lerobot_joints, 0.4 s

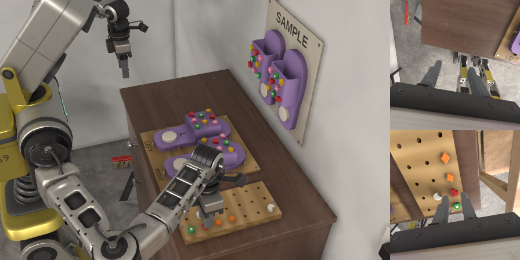R joints 84 77 -78 113 91 -96 38, 379 -354 41, 0 0 -100, -4 -100 0, 25. L joints 137 63 -117 124 -64 93 -127, 333 252 140, 0 0 -100, -6 -100 0, 56. Torso joints 441. Base. Camera 100 -985 920, 28 71 -65, 93 -37 0
{"right_j1.pos": 84.3, "right_j2.pos": 76.9, "right_j3.pos": -78.2, "right_j4.pos": 113.3, "right_j5.pos": 91.3, "right_j6.pos": -96.0, "right_j7.pos": 38.4, "right_grip.pos": 23, "left_j1.pos": 137.5, "left_j2.pos": 63.4, "left_j3.pos": -117.1, "left_j4.pos": 123.7, "left_j5.pos": -64.4, "left_j6.pos": 92.8, "left_j7.pos": -127.4, "left_grip.pos": 51, "t1.pos": 440.8, "forward.pos": 0.0, "left.pos": 0.0, "turn_left.pos": 0.0}

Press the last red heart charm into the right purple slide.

{"right_j1.pos": 83.5, "right_j2.pos": 76.9, "right_j3.pos": -78.6, "right_j4.pos": 113.4, "right_j5.pos": 90.6, "right_j6.pos": -95.1, "right_j7.pos": 38.6, "right_grip.pos": 23, "left_j1.pos": 137.5, "left_j2.pos": 63.4, "left_j3.pos": -117.1, "left_j4.pos": 123.7, "left_j5.pos": -64.4, "left_j6.pos": 92.8, "left_j7.pos": -127.4, "left_grip.pos": 51, "t1.pos": 440.8, "forward.pos": 0.0, "left.pos": 0.0, "turn_left.pos": 0.0}
